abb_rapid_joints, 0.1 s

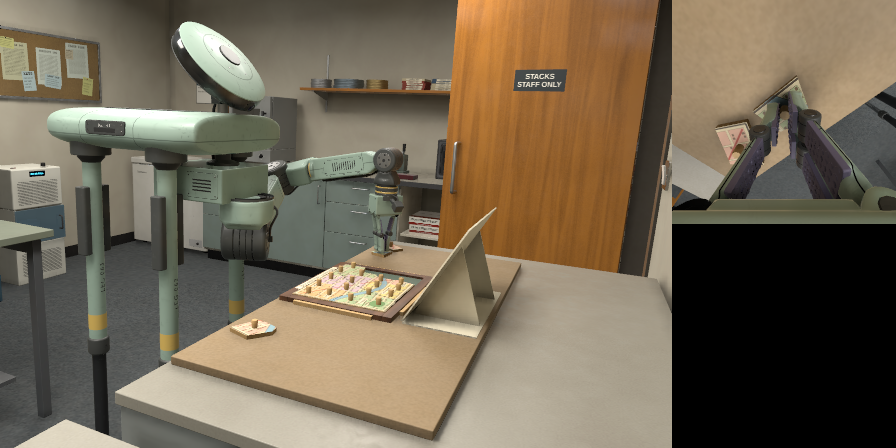R joints -114 105 70 112 68 102 41, 465 344 44, 0 0 -100, -69 -72 0, 8. Torso joints 600. Base. Camera 950 -1096 403, -40 90 -20, 91 41 4
MoveAbsJ [-114.4,105.4,70.5,112.3,68.2,101.6,41.0], vmax, fine, tool0;
g_MoveTo 8.2;
Set_torso [599.7];
Set_base [0.0,0.0,0.0];

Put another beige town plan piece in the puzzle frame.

g_MoveTo 0.0;
